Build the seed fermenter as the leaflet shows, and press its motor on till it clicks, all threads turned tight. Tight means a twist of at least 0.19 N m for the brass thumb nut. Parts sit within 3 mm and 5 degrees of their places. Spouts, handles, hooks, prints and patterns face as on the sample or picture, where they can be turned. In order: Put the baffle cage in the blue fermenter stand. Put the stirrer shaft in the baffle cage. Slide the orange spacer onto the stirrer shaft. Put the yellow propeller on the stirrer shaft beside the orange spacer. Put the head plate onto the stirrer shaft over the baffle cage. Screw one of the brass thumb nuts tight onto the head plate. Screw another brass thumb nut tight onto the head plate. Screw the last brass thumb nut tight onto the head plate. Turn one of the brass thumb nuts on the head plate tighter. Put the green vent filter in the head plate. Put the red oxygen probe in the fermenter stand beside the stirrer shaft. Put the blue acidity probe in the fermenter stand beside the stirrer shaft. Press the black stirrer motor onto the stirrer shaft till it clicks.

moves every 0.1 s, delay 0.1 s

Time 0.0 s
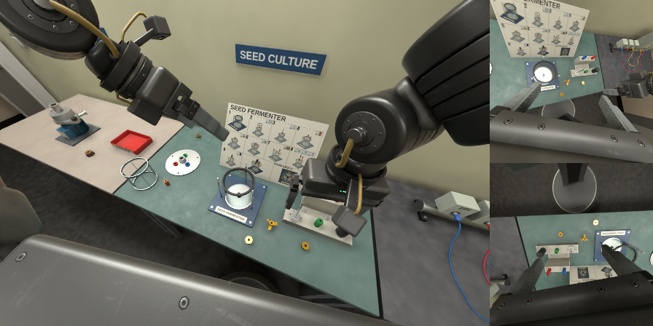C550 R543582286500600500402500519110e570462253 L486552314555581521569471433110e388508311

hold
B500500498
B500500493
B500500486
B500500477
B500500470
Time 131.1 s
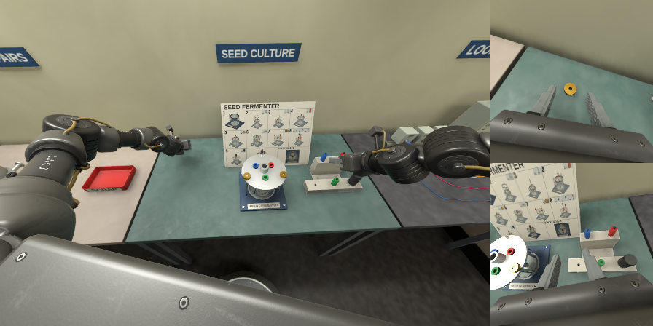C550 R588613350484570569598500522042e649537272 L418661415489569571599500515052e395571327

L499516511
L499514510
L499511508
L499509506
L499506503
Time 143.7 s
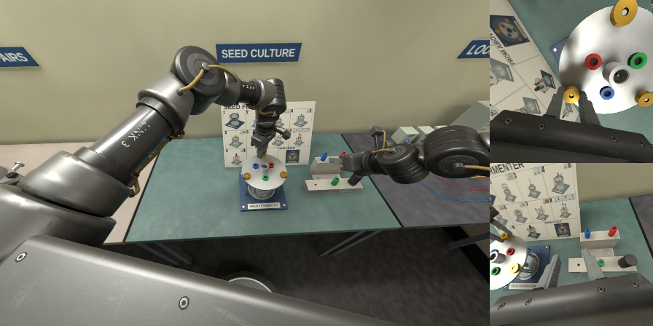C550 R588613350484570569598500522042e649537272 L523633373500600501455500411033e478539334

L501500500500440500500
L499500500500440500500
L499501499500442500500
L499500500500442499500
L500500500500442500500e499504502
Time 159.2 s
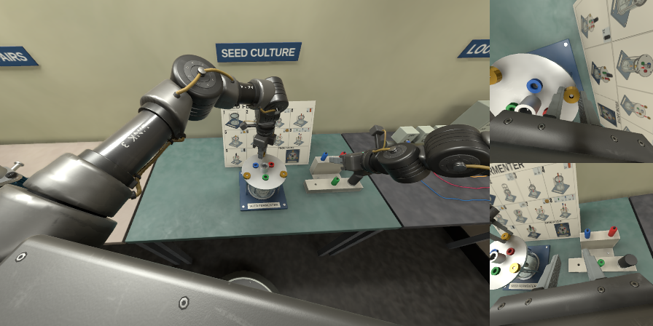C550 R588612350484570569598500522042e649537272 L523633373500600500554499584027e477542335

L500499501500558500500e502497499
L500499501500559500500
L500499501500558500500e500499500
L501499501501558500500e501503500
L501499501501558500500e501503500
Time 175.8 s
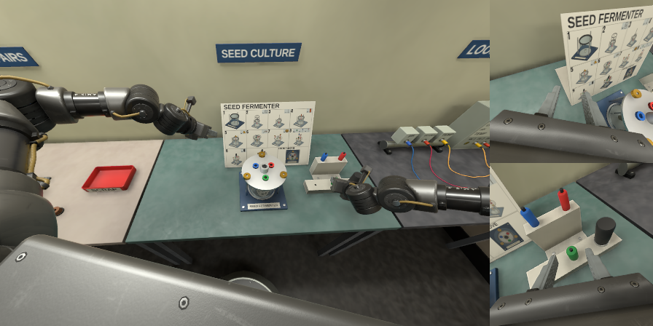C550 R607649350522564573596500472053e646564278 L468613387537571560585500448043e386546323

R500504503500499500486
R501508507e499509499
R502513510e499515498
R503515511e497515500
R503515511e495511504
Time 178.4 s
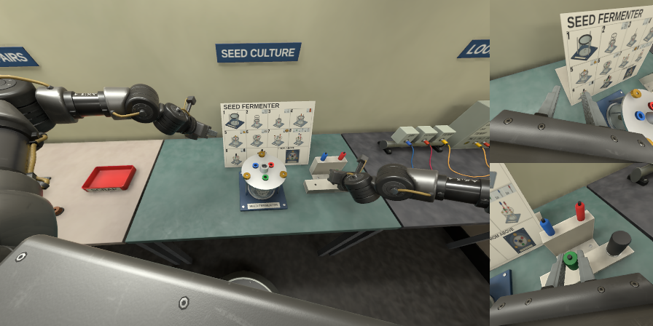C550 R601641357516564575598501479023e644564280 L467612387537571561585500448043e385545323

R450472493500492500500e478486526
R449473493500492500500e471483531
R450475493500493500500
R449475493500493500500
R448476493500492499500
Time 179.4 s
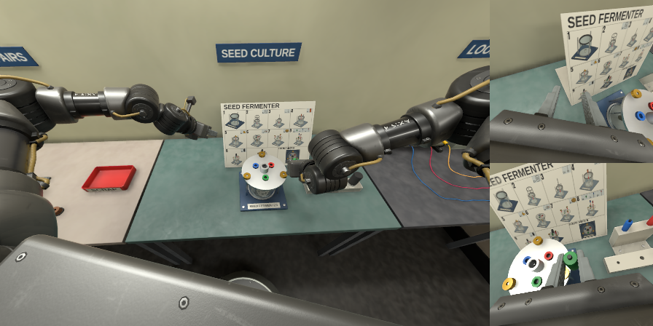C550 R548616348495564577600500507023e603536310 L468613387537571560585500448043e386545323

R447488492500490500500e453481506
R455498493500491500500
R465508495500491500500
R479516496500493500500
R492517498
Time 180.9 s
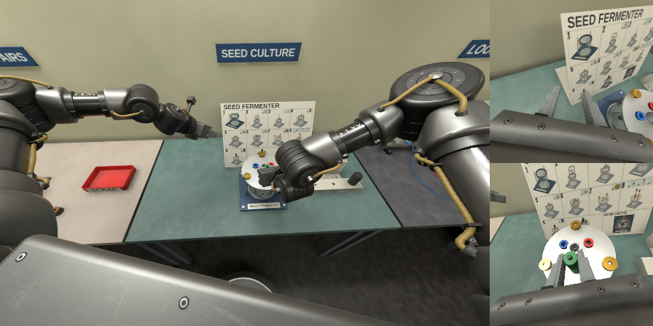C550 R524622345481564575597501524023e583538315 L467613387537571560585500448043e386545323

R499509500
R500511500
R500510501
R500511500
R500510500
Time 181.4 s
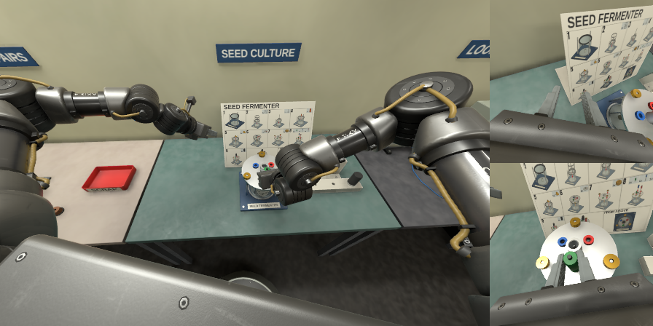C550 R524625345481563575597501524023e584543316 L467613387537571561585500448043e386545323

R500510500
R500510500
R500510500
R500510500
R500512500e501507499
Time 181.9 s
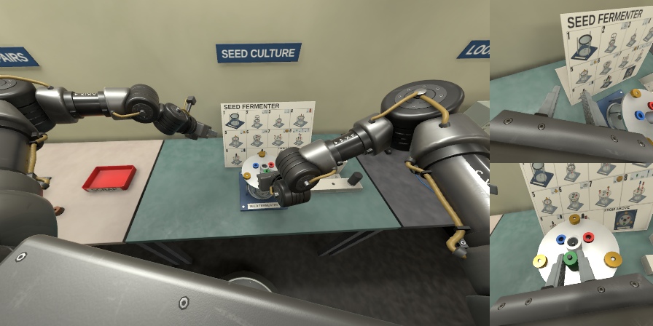C550 R524628345481563575597501524023e584546317 L468612387537570561585500448043e386546324

R500513500
hold
hold
hold
R500507500
R500502500498500500516
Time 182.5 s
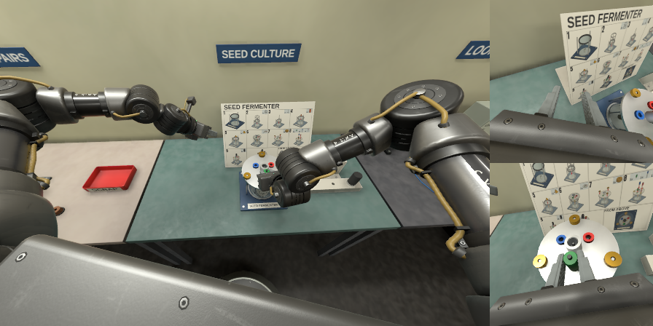C550 R524628346481562576597501524023e584545317 L468613387537570561585500448043e386546324

R500501500
hold
hold
R500497499
R500493498
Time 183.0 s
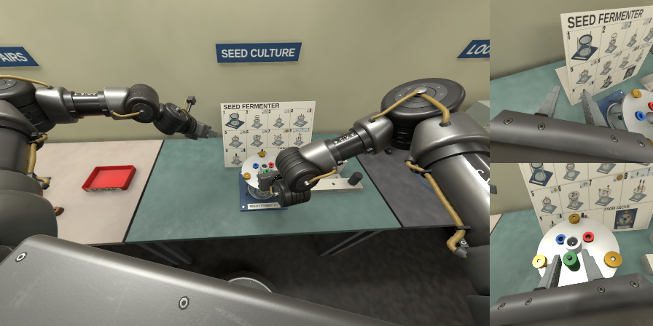C550 R524628345481564575597501524039e584545316 L468612387537571561585500448043e386545323

R500487497
R501479495
R503474494500500499512
R512478497500503500500
R523486502500505500500
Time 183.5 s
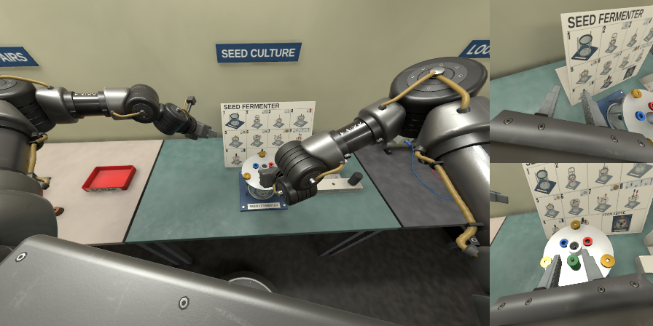C550 R525618343481564575597501524039e582537315 L468613387537571560585500448043e386545323

R537494509500507500500e528490493
R549500514500509499500
R555504516499509499500
R555506516499509500500
R555507517500509500500
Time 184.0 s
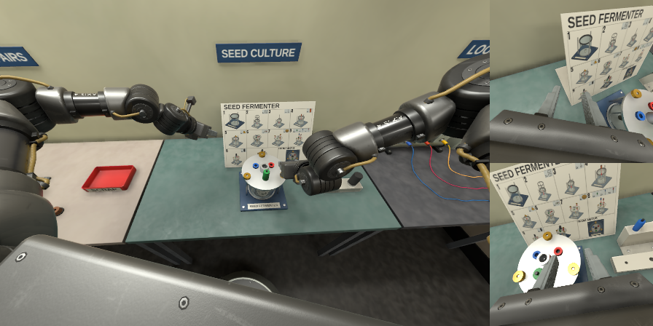C550 R547617349492564576599501510051e598533311 L468613387537571560585500448043e386545323

R556508517500508500500
R555509517500508500500e551515474
R555509517500508500500e544511473
R554510517500508500500
R554510517500508500500
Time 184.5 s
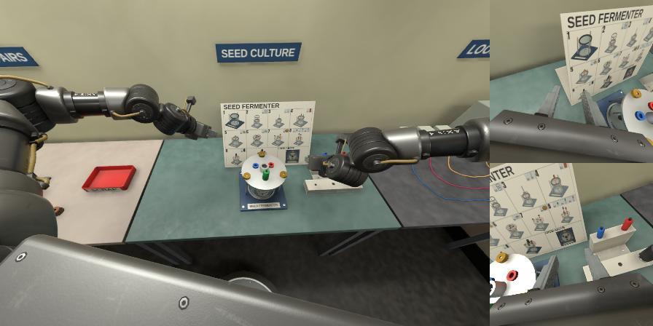C550 R578622359505565576600501493051e629542296 L467613387537571560585500448043e386545323

R554511517500508499500
R553511517500509499500e519508481
R553512518500509500500e515506486
R551513519500509500500
R545515519499508500500
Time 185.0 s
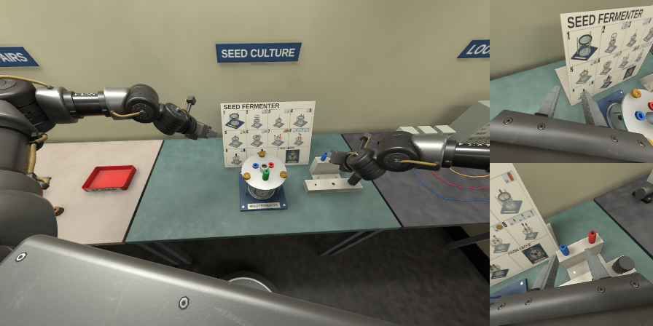C550 R603627368516565574598500479051e638546288 L467613387537571560585500448043e386545323

R536516518500507500500
R522514514
R510512509500502500500
R502506505
hold
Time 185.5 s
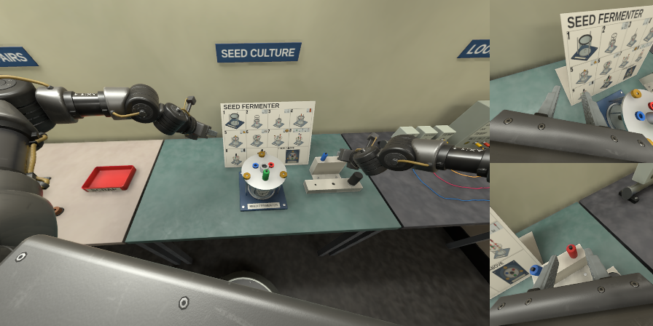C550 R616635375522565572596500471051e639551287 L467613387537571560585500448043e386545323

hold
hold
R500496499
R500493500501500499485
R501496503
R502504506501500500500
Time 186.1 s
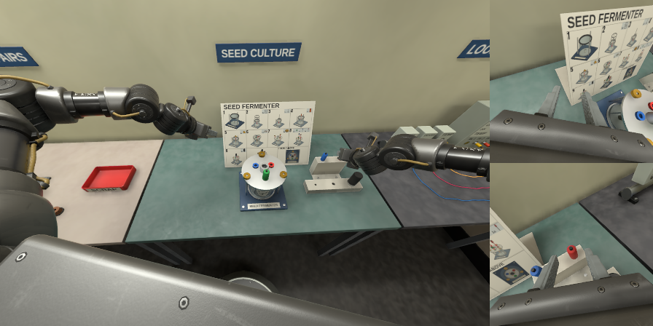C550 R616633375522565573596500471045e639551287 L467613387537571560585500448043e386545323

R503511509
R504514511
R503514511
R503513509
R502510507
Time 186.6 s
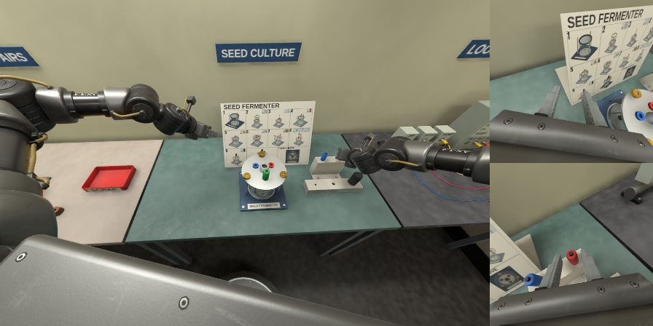C550 R618638380522564573596500471036e637555289 L467613387537571560585500448043e386545323

R502508506
R501505503
hold
hold
R500499500500500500465
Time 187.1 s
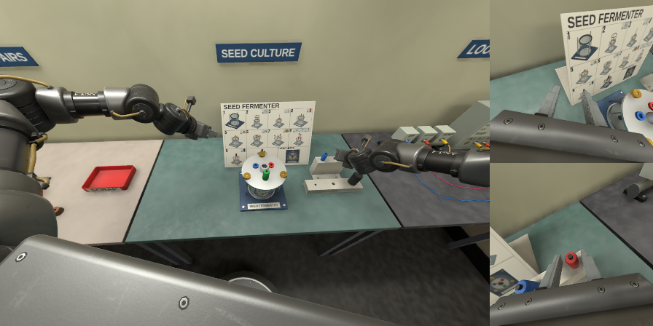C550 R618642382522564573596500471036e635558291 L467613387537571560585500448043e386545323

hold
hold
hold
hold
hold
R500499499
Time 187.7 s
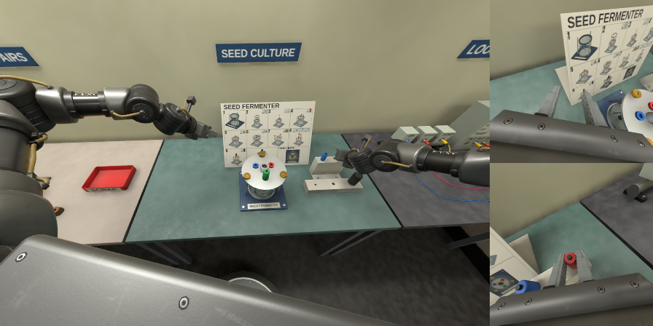C550 R619642383522564573596500471019e635558291 L467613387537571560585500448043e386545323

R500494500
R500486500
R500475500
R500467499
R500462500
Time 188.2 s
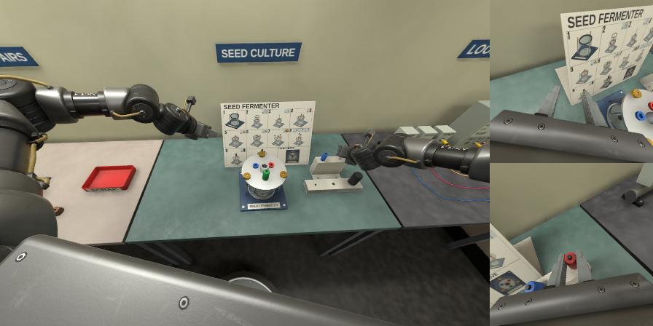C550 R619635382522564573596500471019e637554290 L467613387537571560585500448043e386545323

R500460500
R500460500
R498462499
R489464497
R478465495
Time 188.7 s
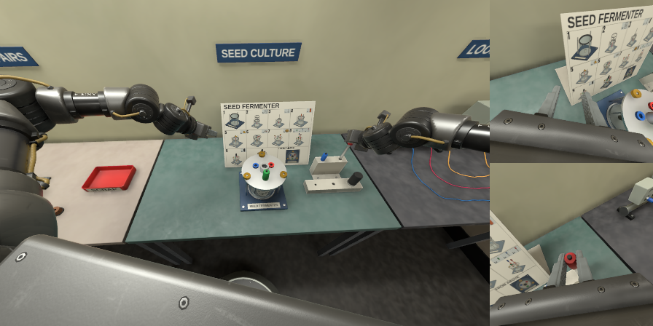C550 R618615382522564573596500471019e639543287 L467613387537571560585500448043e386545323

R464470492e485478511
R455476490e477478518
R449482488e471480522
R447485488e466484525
R447488488e463486525
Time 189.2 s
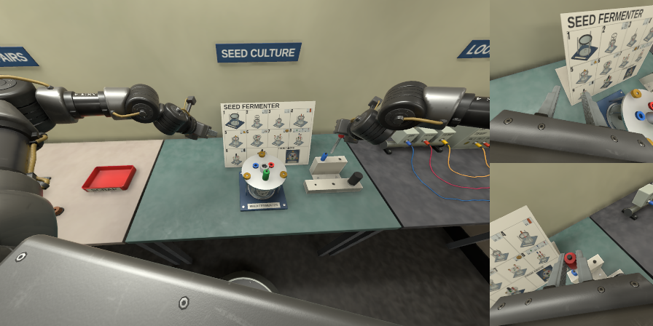C550 R595601376522564574596500471019e628531295 L468613387537571560585500448043e386545323

R447491488e457485526
R446492487e448478525
R445493487e439467521
R446494487e434466516
R447494487e432468511
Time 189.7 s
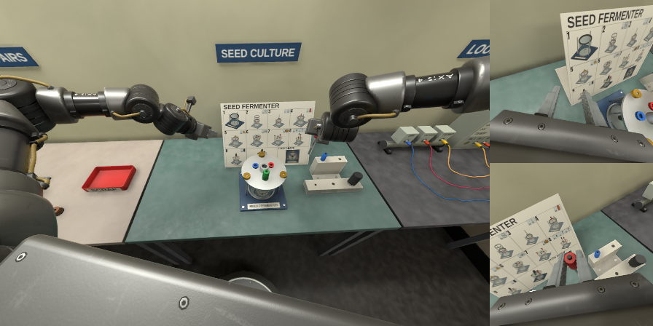C550 R570597370522564574596500471019e607522304 L467613387537571560585500448043e386545323

R447495487e431472506
R447496487500500500500e431478502
R448498487e433483498
R450501488e438489495
R459506490e451498497
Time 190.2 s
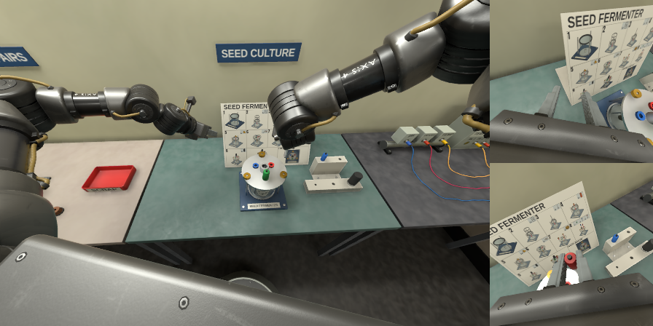C550 R543595363523564574596500471019e572509306 L468613387537571560585500448043e386546323

R471510492
R486512496
R496513499
R501509500
hold
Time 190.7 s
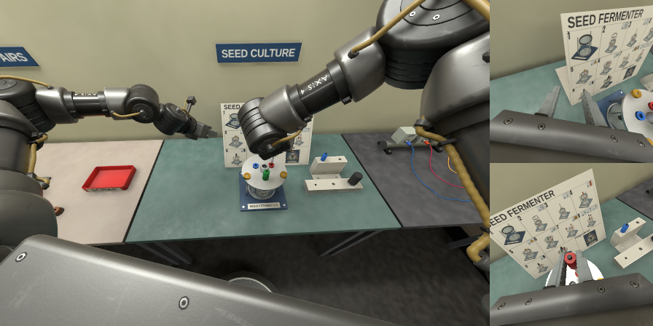C550 R532601361523564573596500471019e556511306 L467613387537571560585500448043e386545323

hold
hold
hold
R501502501501500500500
R502505502
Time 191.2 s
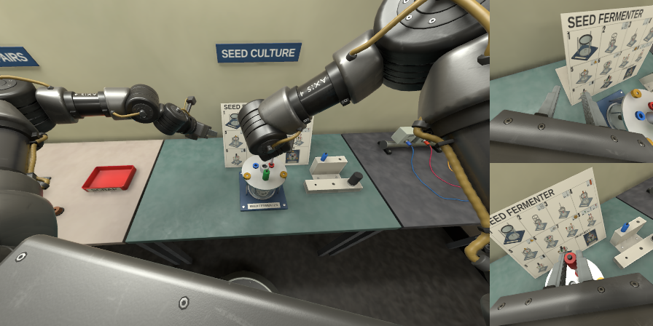C550 R532601361522564574596500471019e556511307 L468613387537571560585500448043e386546323

R501507501
R501507500
R500507499
R500505500500500501500
R501503500
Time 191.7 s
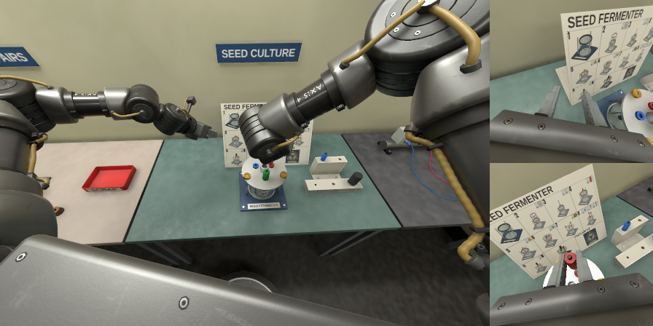C550 R532604361522564574596500471019e556514308 L468613387537571561585500448043e386545323

R501502501
hold
R500501501
R500502501
R500507501
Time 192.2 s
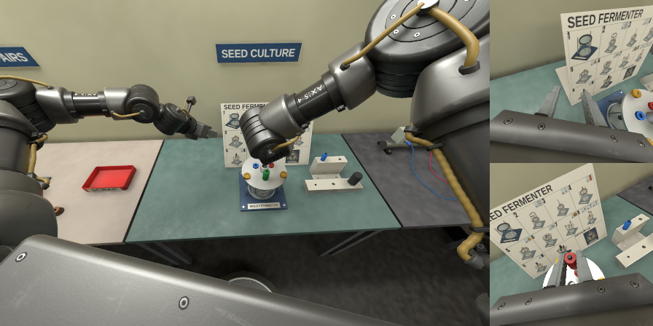C550 R533605361522564574596500471019e556515308 L468613387537571561585500448043e386546323

R500513501
R500521501
R500528501
R501532501
R501532501
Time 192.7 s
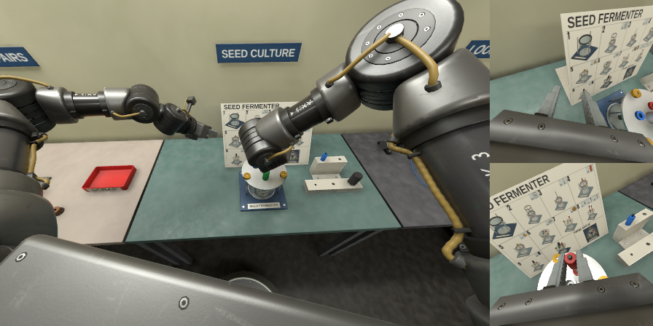C550 R532614361522564574596501471019e555521311 L468613387537570561585500448043e386546323

R500529501e501532509
R500527501e503530508
R501521501500500500500
R501514501
R500510501
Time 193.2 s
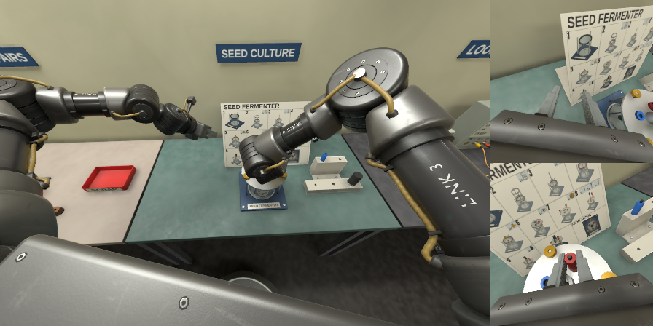C550 R532626361522563574596500471019e554534314 L467613387537571561585500448043e386546323

R500509501
R501510501
R501512501
R501513501
hold
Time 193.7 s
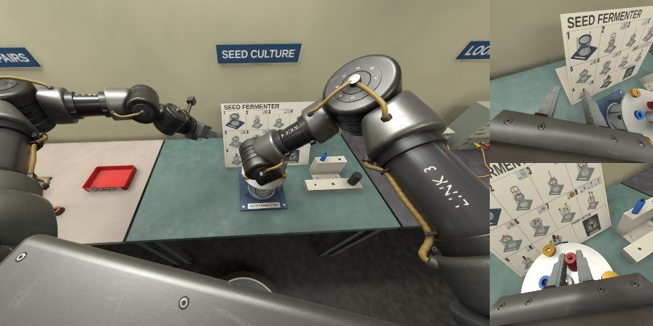C550 R533627362522563575596500471019e554536315 L468612387537570561585500448043e386546324

hold
R501507501
R501502501498500501516
R501501501
hold
hold
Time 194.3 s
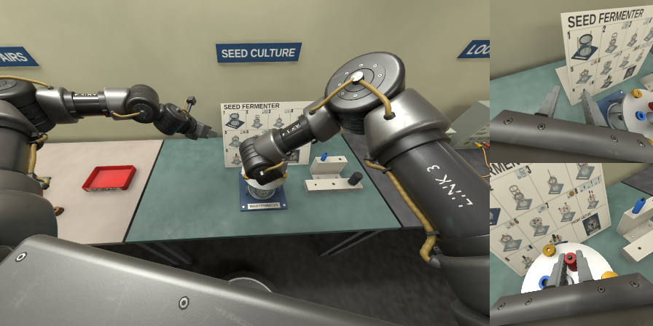C550 R532627361522564574596500471019e554535314 L468613387537571560585500448043e386545323

hold
hold
hold
hold
R500498499
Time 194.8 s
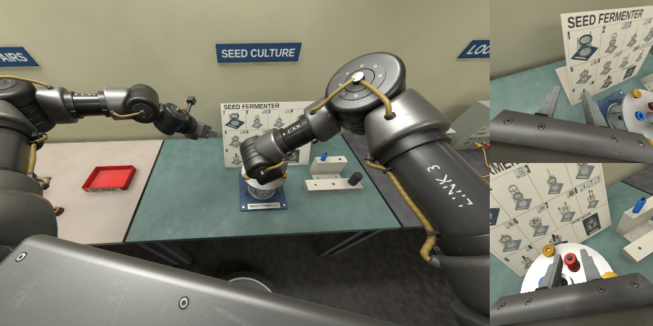C550 R533627361522564574596500471035e554535314 L468613387537571560585500448043e386545323

R499493498
R499487497
R498480495
R499474494501500500516
R507477495
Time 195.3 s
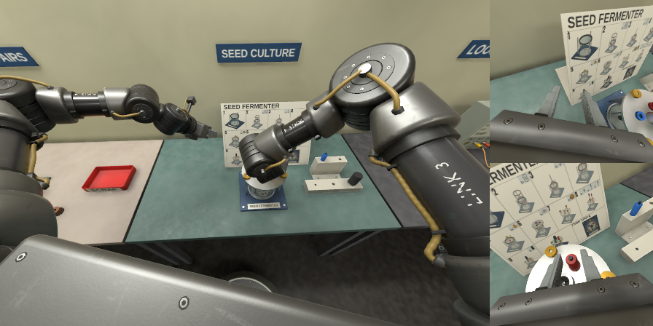C550 R532621360522564574596501471035e555529313 L468613387537571560585500448043e386545323

R517485498500499500500
R532495503499498500500
R544502506499497500500e547495501
R552508507499497500500e554498499
R553510508500497500500e565509498
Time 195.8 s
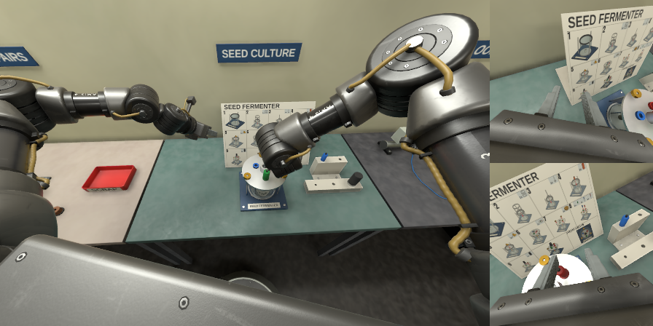C550 R544616360520564574596500474051e568524313 L468613387537570560585500448043e386546323

R552512508500497501500e580524494
R552513508e585530487
R553514509499498500500e582533479
R552515510500497500500
R550516510500497500500e566527468
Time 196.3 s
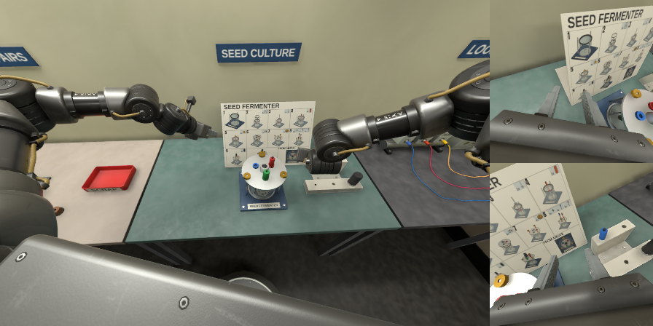C550 R571622365517565574597500478051e606535308 L468613387537571560585500448043e386546323

R548516511500497500500e556526468
R542518513500497500500e544526469
R534519514500497500500e532527476
R519517513
R507513510
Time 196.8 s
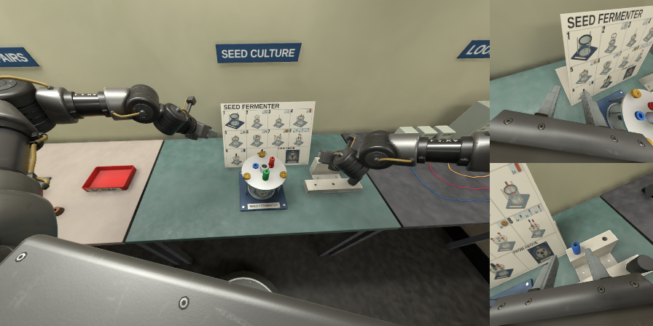C550 R594632371514565575598500482051e632549294 L467613387537570561585500448043e385546323

R499506506
hold
hold
hold
R501496499
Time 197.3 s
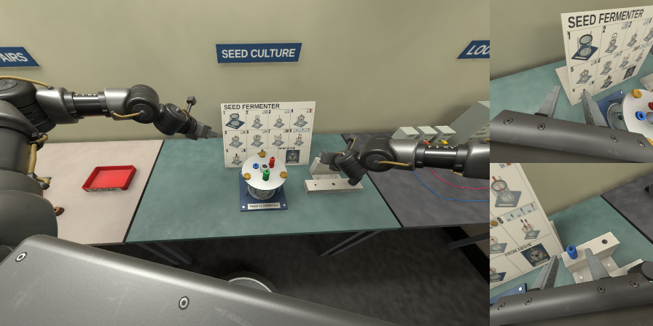C550 R596635374513565575598500483051e633552293 L468613387537571560585500448043e386546323

R500494499501499500484
R500497503
R501505506
R502511509
R502514511
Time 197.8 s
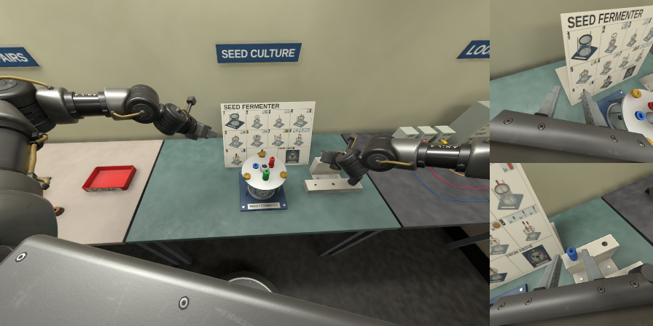C550 R596634375512564576599500484035e633552293 L468613387537570561585500448043e386546323

R502514511
R501513510
R501510508
R501508506
hold
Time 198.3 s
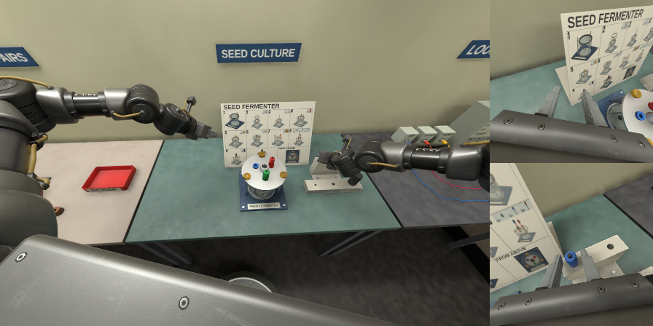C550 R597641380512565575599500484035e630557295 L468613387537571560585500448043e386546323

R500501501
hold
R500500500500500500465
hold
hold
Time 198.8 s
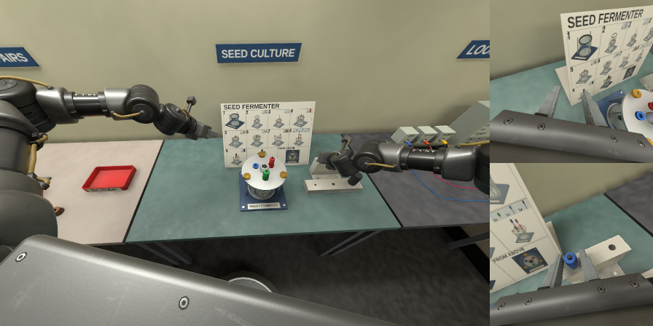C550 R597642381512564575599500484020e630558296 L468613387537571560585500448043e386546323

hold
R500497499
R500491499
R500480500
R500470500
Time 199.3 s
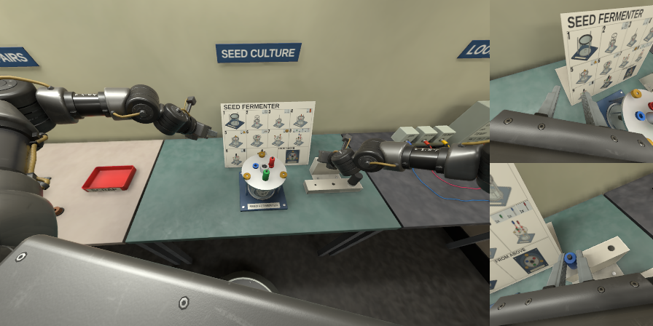C550 R597640381512564575599500484019e630557295 L467613387537571560585500448043e386546323

R500464500e504476498
R500460500e503472495
R500460500
R500463500
R495467499500498500500
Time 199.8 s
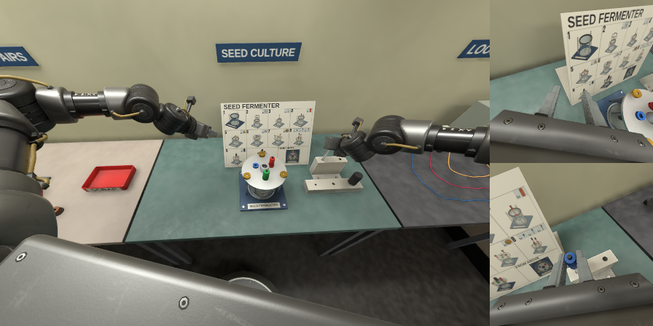C550 R597621381512564576599500484019e632545293 L468612387537571560585500448043e386545323

R486471497500495500500
R473474494500491500500
R461474491500489500500e493480502
R453475489500487500500e490480504
R448475488500487500500e487481506
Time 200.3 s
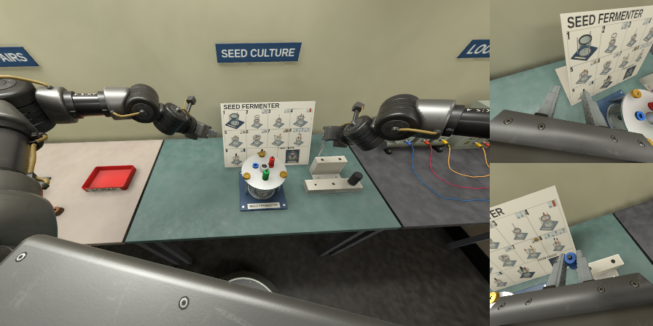C550 R582605377500564577600500499019e630533293 L467613387537571560585500448043e386545323

R448477487500487500500e484482508
R448479487500487500500
R448480488500487500500
R448480487500488500500
R447481486500487501500
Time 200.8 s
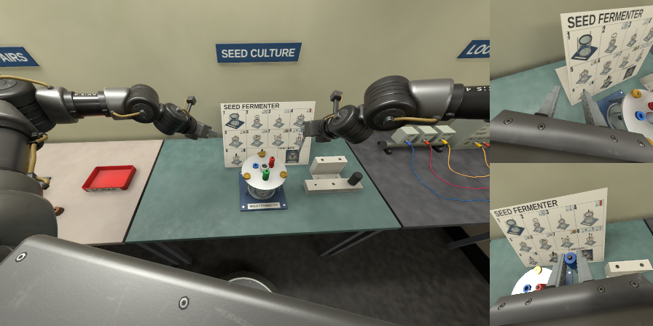C550 R555594370483564575598500522019e621525297 L467613387537571560585500448043e386545323

R446483486500487501500e478486509
R446486486500486500500e476488510
R445489486501485500500e475492511
R446497486500483500500e479503512
R450507487500482500500e484511512
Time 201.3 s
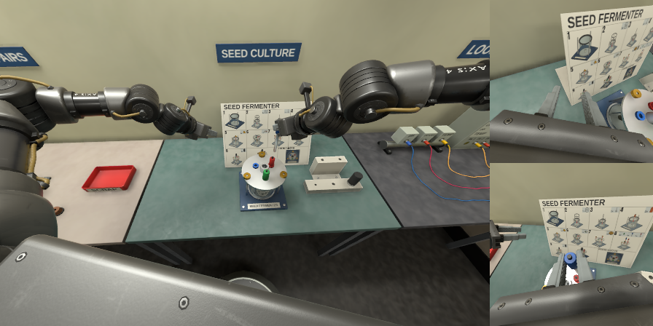C550 R530588364466564569590500544019e611520302 L468613387537571561585500448043e386546323

R460518489500483501500e489520512
R473527492500486501500
R486529495500490501500
R496524498
R500514499501498500500
